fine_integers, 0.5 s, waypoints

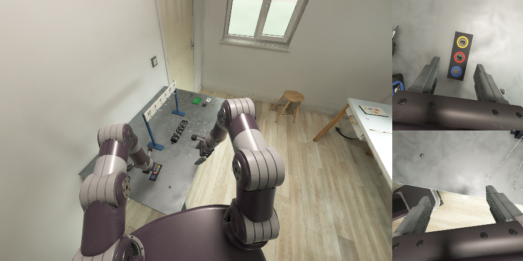R 459 -142 1026, 17 40 -90, 96 -27 6, 94. L 504 141 917, 33 -3 -94, -46 -88 -13, 60. Camera 20 -20 1760, 64 -16 -75, -25 -97 0
45871,-14164,102639,-22699,-17437,-5655,9400,50447,14138,91694,-29525,7630,-5084,6017

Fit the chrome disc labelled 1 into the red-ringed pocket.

45892,-14173,102640,-22712,-17446,-5675,9400,48097,14480,95252,-28534,7402,-8080,6017
